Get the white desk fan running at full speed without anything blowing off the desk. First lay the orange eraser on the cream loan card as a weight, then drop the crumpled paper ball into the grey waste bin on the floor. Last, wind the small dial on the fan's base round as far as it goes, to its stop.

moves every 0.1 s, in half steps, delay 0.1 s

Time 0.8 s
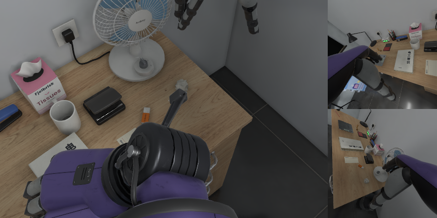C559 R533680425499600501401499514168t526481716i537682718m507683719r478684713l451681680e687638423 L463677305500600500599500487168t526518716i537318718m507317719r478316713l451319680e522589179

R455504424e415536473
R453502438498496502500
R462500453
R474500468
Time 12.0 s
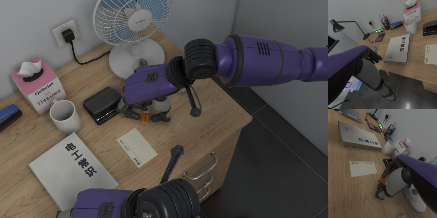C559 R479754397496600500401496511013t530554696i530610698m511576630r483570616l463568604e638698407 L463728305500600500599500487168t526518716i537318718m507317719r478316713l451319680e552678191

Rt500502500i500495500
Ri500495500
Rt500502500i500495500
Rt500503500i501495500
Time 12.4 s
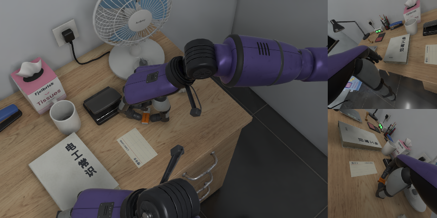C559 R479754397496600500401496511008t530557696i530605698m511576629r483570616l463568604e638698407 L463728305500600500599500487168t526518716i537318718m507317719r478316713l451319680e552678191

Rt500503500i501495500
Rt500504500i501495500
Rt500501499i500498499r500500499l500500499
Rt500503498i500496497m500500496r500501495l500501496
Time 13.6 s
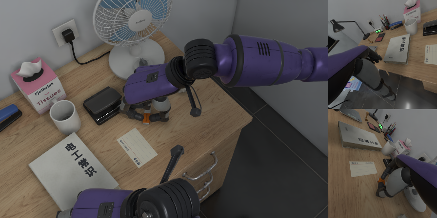C559 R480753397496600500401496511003t530559695i531601698m511576615r483572603l462571593e638698408 L463728305500600500599500487168t526518716i537318718m507317719r478316713l451319680e552678191

R495446477500494500500
R492442453500488498500m500502497r500502497l500501497
R485458424502480498500 L502498498
R480480405500474498500m500502498r500503498
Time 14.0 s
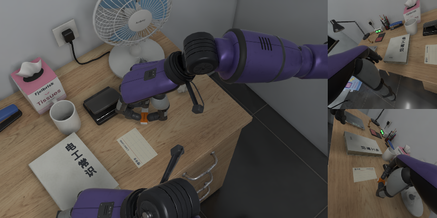C559 R477742387495600500400495503004t530559695i531601698m511577611r483573599l462573589e633697408 L463728305500600500599500487168t526518716i537318718m507317719r478316713l451319680e552678191

R480504405500472498500
R484520417500476498500
R493534447498486500500
R497540475496494503500
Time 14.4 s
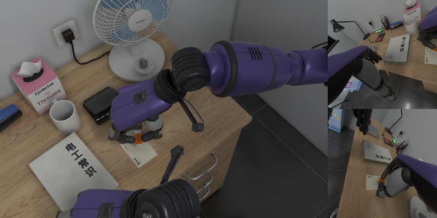C559 R474745371498600502401498486005t530559695i531601698m511579610r483575598l462573589e626696406 L463728305500600500599500487168t526518716i537318718m507317719r478316713l451319680e552678191

R503536494
R504526501
R504512501498500502500
hold
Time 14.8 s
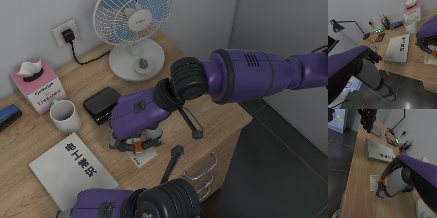C559 R474752369497600500401497485005t530559695i531601698m511579610r483575598l462573589e627697404 L463728305500600500599500487168t526518716i537318718m507317719r478316713l451319680e552678191

hold
hold
R502502500
R502508498
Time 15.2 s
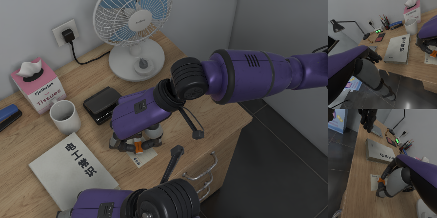C559 R474752369497600500401497485005t530559695i531601698m511579610r483575598l462573589e627697404 L463728305500600500599500487168t526518716i537318718m507317719r478316713l451319680e552678191

R502508498
R502504500
R502500500
hold
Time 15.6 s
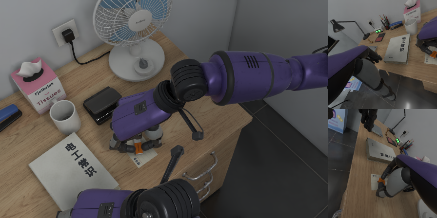C559 R474754369497600500401497485005t530559695i531601698m511579610r483575598l462573589e628697404 L463728304500600500599500487168t526518716i537318718m507317719r478316713l451319680e552678191

hold
hold
Rt501506498i501495498
R502496500t500502499i500498499
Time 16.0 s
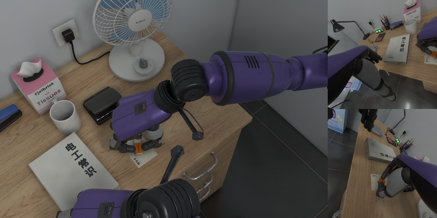C559 R474754369497600500401497485005t530559695i531601698m511579610r483575598l462573589e628697404 L463728304500600500599500487168t526518716i537318718m507317719r478316713l451319680e552678191

R502494500t500499500i500501500
R502492500t500498500i500502500
R502480498t500497500i500503500
R502464500t500496500i499504500
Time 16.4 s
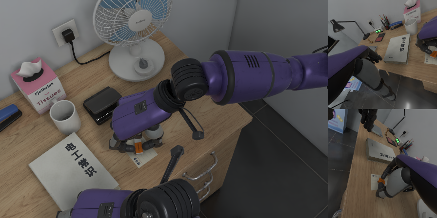C559 R474753369497600500401497485008t530557696i531603698m511579610r483575598l462573589e628697404 L463728305500600500599500487168t526518716i537318718m507317719r478316713l451319680e552678191

R505444507500504500500t499490500i498512500m500498509r500500505l501497506
R514434518500510500500t500493500m500499510r500498506l500498506
R526438537500518500500t500496500m500499510r500496512l501497510
R535450557500526498500m499500510r499499507
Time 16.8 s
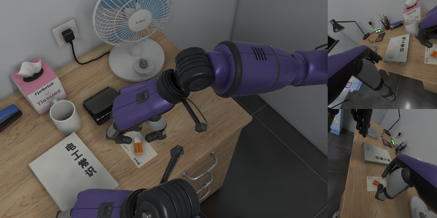C559 R476741372495600500401495491021t529548695i529614698m511577619r483573603l461570594e628697405 L463728304500600500599500487168t526518716i537318718m507317719r478316713l451319680e552678191

R542462564501530496500m499499509r499501506l501500505
R542468564501530496500m500499507r500500504l501500503
R539474559501528494500m500500503r500500504l501500503
R534478553503526494500m500500502r500499503
